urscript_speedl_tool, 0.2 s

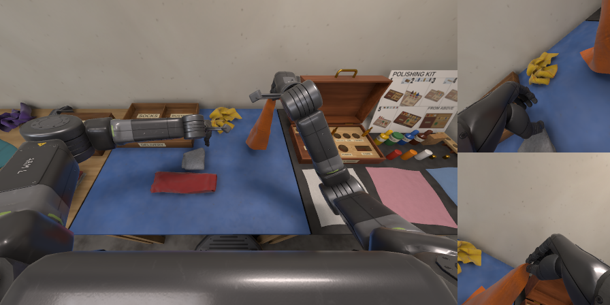R 166 333 491, 4 86 51, 7 -52 85, 0, tips 15 38 126, 24 50 126, 3 52 127, -12 47 122, -28 49 110. L -93 530 447, 0 100 5, 0 5 -100, 39, tips 15 -19 125, 21 -74 126, 4 -74 126, -13 -74 121, -27 -77 109. Base. Head 0 54. Camera 624, 0 82 58, 100 0 0

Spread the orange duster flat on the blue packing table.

speedl(in_tool([0.038, 0.020, -0.140, -0.24, 0.05, -0.10]), a=5) # right
rq_move(255) # right
set_thumb([0.000, 0.000, 0.000]) # right
set_index([0.000, 0.000, 0.000]) # right
set_middle([0.000, 0.000, 0.000]) # right
set_ring([0.000, 0.000, 0.000]) # right
set_little([0.000, 0.000, 0.000]) # right
speedl(in_tool([0.000, 0.000, 0.000, 0.00, 0.00, 0.00]), a=5) # left
rq_move(151) # left
set_thumb([0.000, 0.000, 0.000]) # left
set_index([0.000, 0.000, 0.000]) # left
set_middle([0.000, 0.000, 0.000]) # left
set_ring([0.000, 0.000, 0.000]) # left
set_little([0.000, 0.000, 0.000]) # left
set_base([0.000, 0.000, 0.00])
set_head([0.00, 0.00])
